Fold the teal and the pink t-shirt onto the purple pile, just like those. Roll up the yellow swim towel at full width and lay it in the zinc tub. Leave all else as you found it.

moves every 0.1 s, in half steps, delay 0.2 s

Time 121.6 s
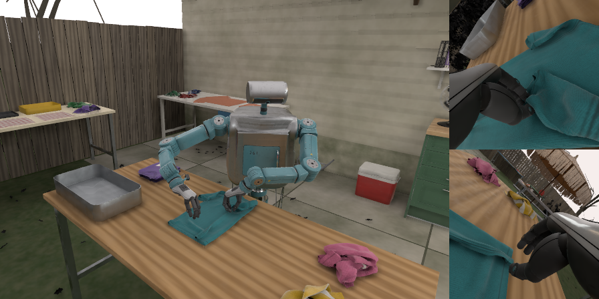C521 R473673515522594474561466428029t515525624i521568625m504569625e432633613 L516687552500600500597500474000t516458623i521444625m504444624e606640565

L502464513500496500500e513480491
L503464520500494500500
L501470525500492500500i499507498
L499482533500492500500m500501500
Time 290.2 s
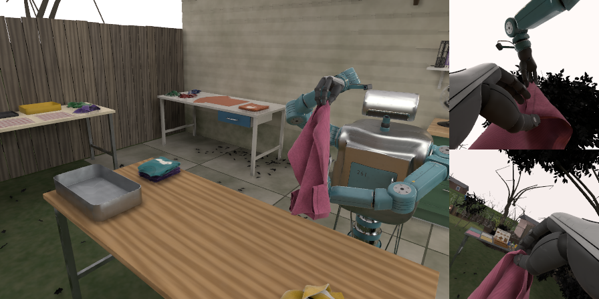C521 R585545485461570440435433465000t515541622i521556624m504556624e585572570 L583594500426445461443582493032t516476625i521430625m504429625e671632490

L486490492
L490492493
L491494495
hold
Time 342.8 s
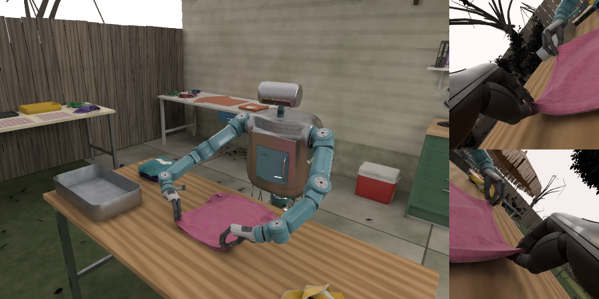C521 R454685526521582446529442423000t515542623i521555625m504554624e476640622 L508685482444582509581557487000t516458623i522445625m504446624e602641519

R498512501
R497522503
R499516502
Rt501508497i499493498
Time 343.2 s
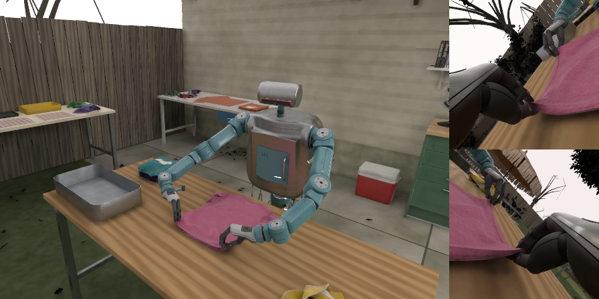C521 R454687526521582446529442423000t515542623i521555625m504554624e478640620 L508685482444582509581557487000t516458623i522445625m504446624e602641519

Rt501505498i499495499m500499500
Rt500497500i500501500m500503501
Rt500491501i500506500m500507501
Rt500490501i500507500m500508501
Ri500506501m500505501
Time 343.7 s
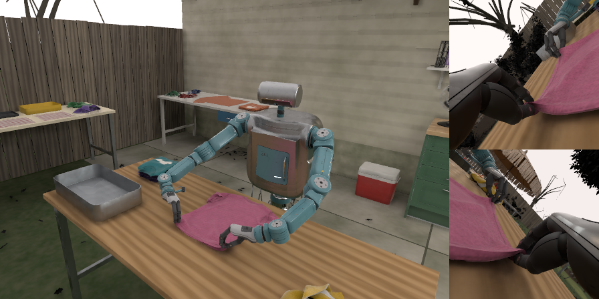C521 R454688526521582446529442423000t515540623i521555625m504556625e478640619 L508685482444582509581557487000t516458623i522445625m504446624e602641519

hold
Rt500499500i500501500
Rt500497501i500502500m500503500
R497498503i500503500
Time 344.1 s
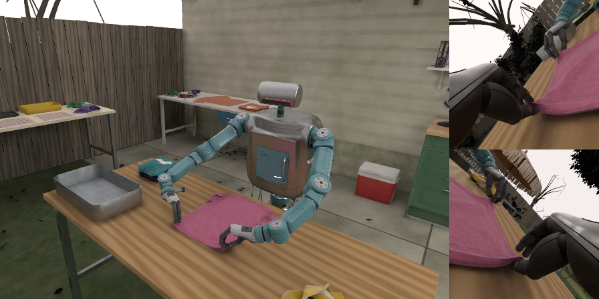C521 R454688526521582446529442423016t515531624i521562625m504562626e478640619 L508685482444582509581557487000t516458623i522445625m504446624e602641519

R493492510502500501500
R484474526503500503500t500497500i500504500m500504500
R479458542505500504500t500499500i500501500m500501500
R498454541508500502500t500497500i500503500m500503500
R526462531510498503500i500501500m500501500
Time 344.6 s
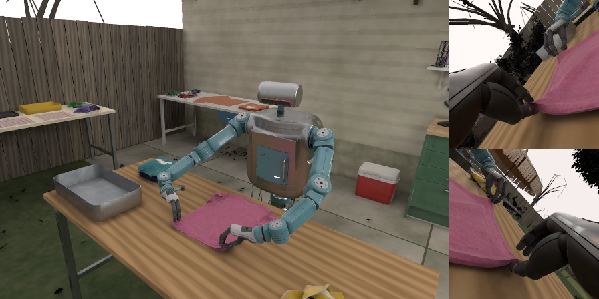C521 R451684530519583448529444422023t515528625i521566625m504566626e472641629 L508685482444582509581557487000t516458623i522445625m504446624e602641519

R554466522512494503500t500497500i500503500m500503500
R573466520513490506500i500501500m500501500e471468548
R591468517515488506500i500502500m500502500
R601472518515486506500
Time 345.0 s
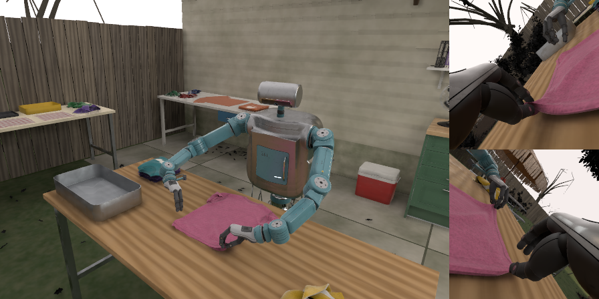C521 R458676537518587455533451419028t515525625i521568625m504569626e465637643 L508685482444582509581557487000t516458623i522445625m504446624e602641519

R604478514515484505500
R604482514513484504500t501499500
R601488511511486505500
R595492511507488504500e495472488
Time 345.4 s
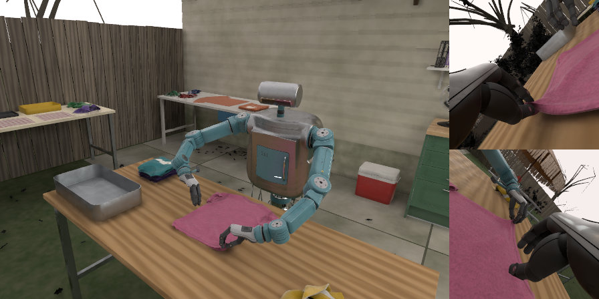C521 R479671540517593466543462418030t515525625i521570625m504570626e462629646 L508685482444582509581557487000t516458623i522445625m504446624e602641519

R589496510506488502500
R587500509506486502500
R590502506506486502500
R588502505505488504500
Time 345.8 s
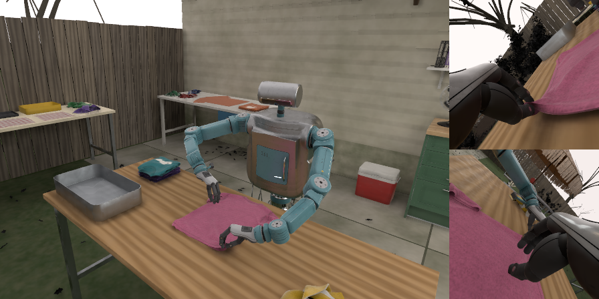C521 R498670543517595473551468420031t515524625i521570625m504570626e461625643 L508685482444582509581557487000t516458623i522445625m504446624e602640519

R591504504505488504500
R589506503503486503500e513490458
R589510501502486501500e516494455
R587512501502486501500e521502452
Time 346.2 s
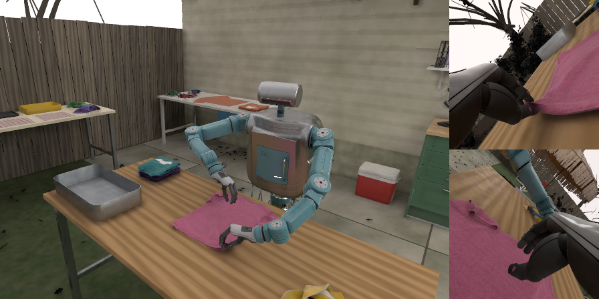C521 R517671544517596478559472424031t515524625i521570625m504570626e463623635 L508685482444582509581557487000t516458623i522445625m504446624e602640519

R581514501502488501500
R569512500502490501500
R552510499500492500500
R536508498500494500500
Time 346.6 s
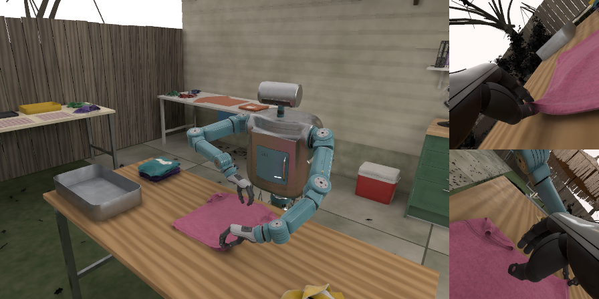C521 R535673544518597481566474430031t515524625i521570625m504570626e468624626 L508685482444582509581557487000t516458623i522445625m504446624e602641519

R517506499
hold
hold
hold
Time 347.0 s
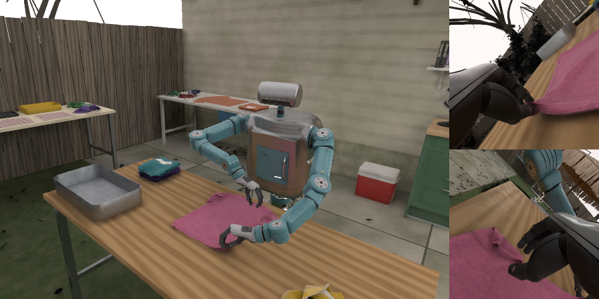C521 R542675544519597482569474432031t515524625i521570625m504570626e470625623 L508685482444582509581557487000t516458623i522445625m504446624e602641519

hold
hold
R499498502
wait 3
R502500501502504501500
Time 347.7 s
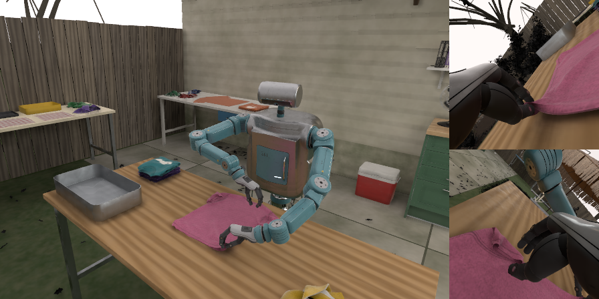C521 R541675544519597482569474432031t515524625i521570625m504570626e469625623 L508685482444582509581557487000t516458623i522445625m504446624e602641519

R508500500501510502500
R515502500501518502500
R520502497503524503500
R521502498505528504500
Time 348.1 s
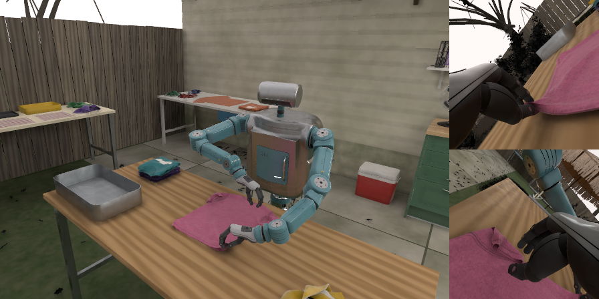C521 R543675544516597482564476427031t515524625i521570625m504570626e470626622 L508685482444582509581557487000t516458623i522445625m504446624e602641519

R521502498505530504500
R522504496505532504500
R522504496505532504500
R521506498507530504500e527516473
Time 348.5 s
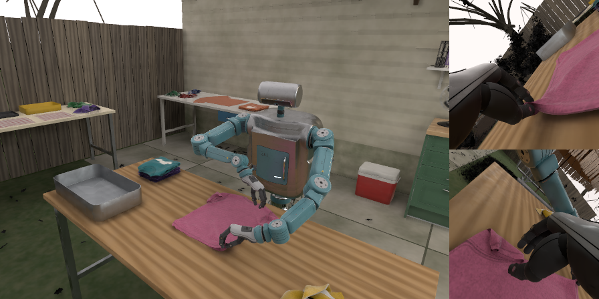C521 R547676544510598483548480414031t515524625i521570625m504570626e474632619 L508685482444582509581557487000t516458623i522445625m504446624e602641519

R520506497508530502500
R518506495506528502500
R518508497506528502500
R518510497508528502500
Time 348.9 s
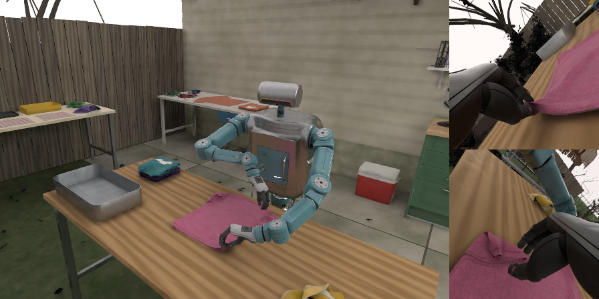C521 R551677543505599486528485405031t515524625i521570625m504570626e480636613 L508685482444582509581557487000t516458623i522445625m504446624e602641519

R516512496508528502500
R516514496508526502500
R515514498508526500500
R515518498508526500500
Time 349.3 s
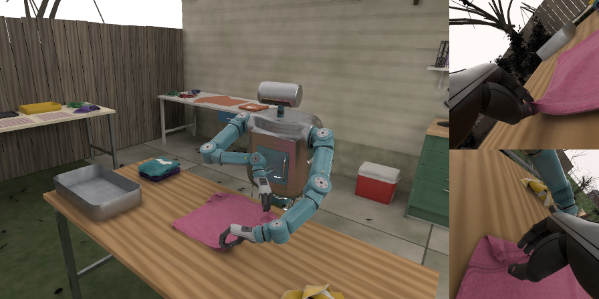C521 R554679543501600491508491401031t515524625i521570625m504570626e488639608 L508685482444582509581557487000t516458623i522445625m504446624e602641519

R513524498508524500500
R511532497508522500500e532512484
R509536497506518500500
R507532498506512500500
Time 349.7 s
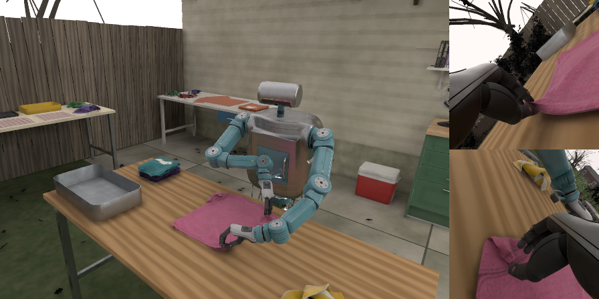C521 R557684542500600497490497401031t515524625i521570625m504570626e495642604 L508685482444582509581557487000t516458623i522445625m504446624e602641519

R504524499504508499500
hold
hold
R500500500
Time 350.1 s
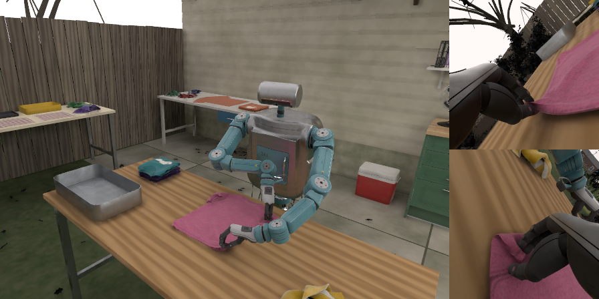C521 R558689542500600500484500401031t515524625i521570625m504570626e498645604 L508685482444582509581557487000t516458623i522445625m504446624e602641519

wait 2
Rt500502500i500498500m500498500
hold
Rt500503500i500499500m500499500
R501500498t500507498i500497499m500498499
Rt500503500i500497500m500497500
Rt500502500i500498500m500499500
Rt500505499i500497499m500498499
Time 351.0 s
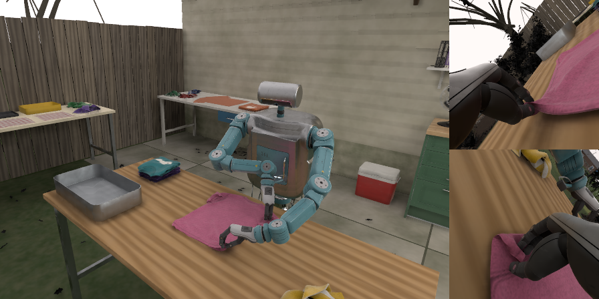C521 R558689542500600500484500401022t516529624i521566625m504567625e498645604 L508685482444582509581557487000t516458623i522445625m504446624e602641519

Rt499500500i500499500m500499500
R502502501t500503499i500498500m500498500
Rt500499501i500500501
Rm500499500
Rt500505499i500497499m500498499
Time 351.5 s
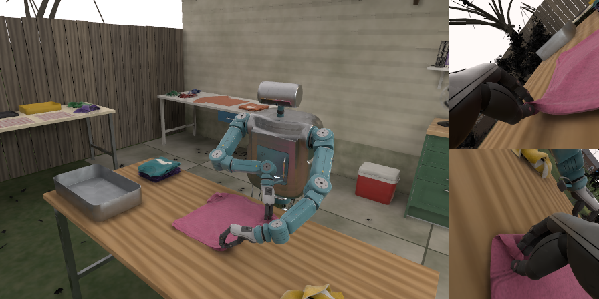C521 R559689542500600500484500401018t515532624i521564625m504565625e499645604 L508685482444582509581557487000t516458623i522445625m504446624e602641519

Rt501511497i500492498m500496499
Rt501513496i499492498m500495499
R501500498
Ri500497499
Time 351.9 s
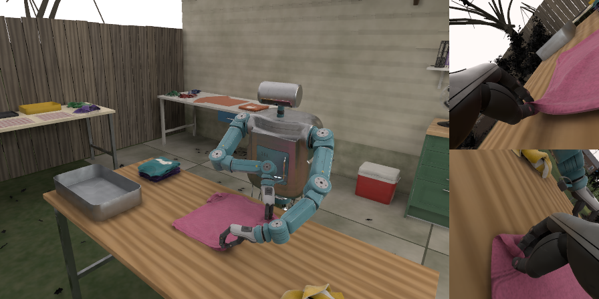C521 R559690542500600500484500401004t516540622i521558624m504561624e499645604 L508685482444582509581557487000t516458623i522445625m504446624e602641519

Ri500496499m500498500
Rt500504499
hold
R501500498t500505499i500496499m500498500
Ri500495499
R502500499m500498499
R502500501t500506498i500494498m500498499
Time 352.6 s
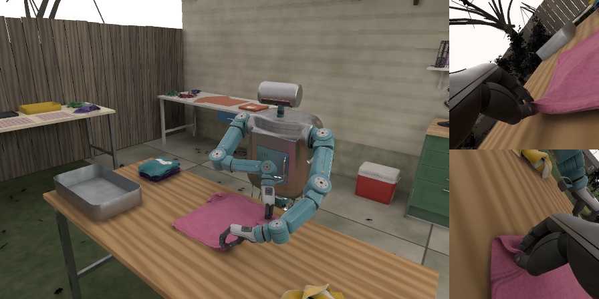C521 R559690541500600500484500401000t516542622i521558624m504558624e499645603 L508685482444582509581557487000t516458623i522445625m504446624e602641519

hold
hold
Ri499494498
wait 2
R498490499 L500498500
R498480499500498500500 L498496501499498498500
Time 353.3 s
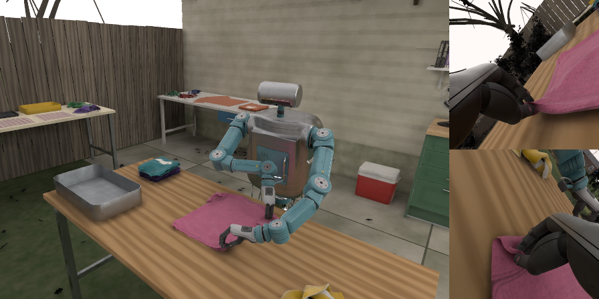C521 R559690542500600500484500401000t516542622i521557625m504557624e499645603 L508685482444582509581557487000t516458623i522445625m504446624e602641519

R496466499499496498500 L497492503499498496500
R494456500499494498500 L494490505500498494500
R489448503499492496500 L493490504498496491500
R486444504499490496500e473468500 L489490507498496491500
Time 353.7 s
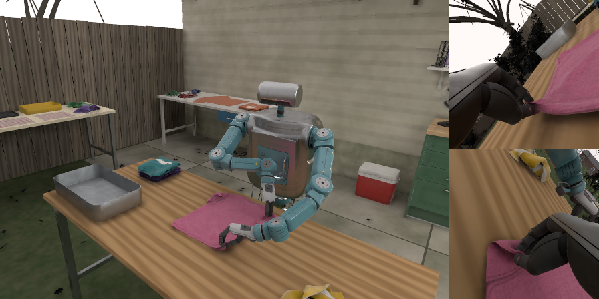C521 R558683541501600500486500401000t516542622i521557625m504557624e497642603 L507683482446584508583555487000t516458623i522445625m504446624e604640518

R486446506499490496500 L489490509498494491500
R483448508500488494500 L488490511499494489500
R476448510500488492500 L485492514499494489500
R471448514500488492500 L481492515499494489500
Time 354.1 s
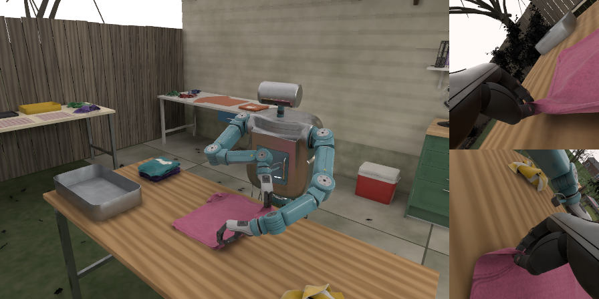C521 R555672543505600499494500400000t516542622i521557625m504557624e491637604 L505682484452588505587548490000t516458623i522445625m504446624e606637516

R465450521500486492500 L478492517500494487500
R462458524500486492500 L476494518500494487500
R459474525500486492500 L476496518500494487500
R459488527502486492500 L478498518499492489500
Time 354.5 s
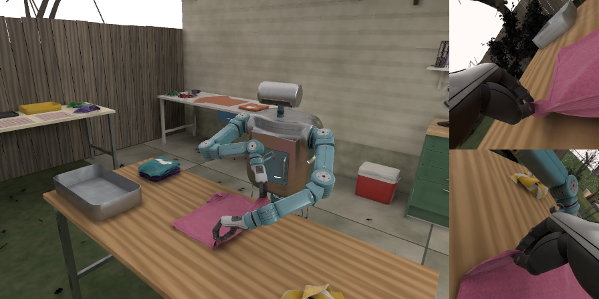C521 R547661547512599500505499400000t516542622i521557625m504557624e482633610 L500680488461592502592539494000t516458623i522445625m504446624e604632514

R455500531502486492500 L481502515499492489500
R452508534502486492500 L481504515500494487500
R452514536502488494500 L481506515501494488500
R452518536502488494500e464502566 L481508513501494490500
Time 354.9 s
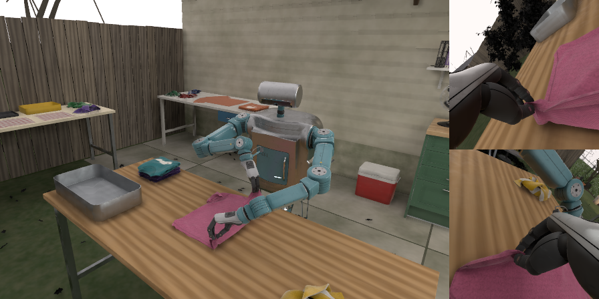C521 R539660553517599502514500401000t516542622i521557625m504557624e473634621 L497681490468595500595532499000t515458623i522445625m504446624e599627514

R456520535502490494500 L484508512500494492500
R459522534502490494500 L486508511498494491500e475480505
R462526530502490494500 L486508511498496491500e477482508
R465532527501492496500 L489510509500496494500e479488506
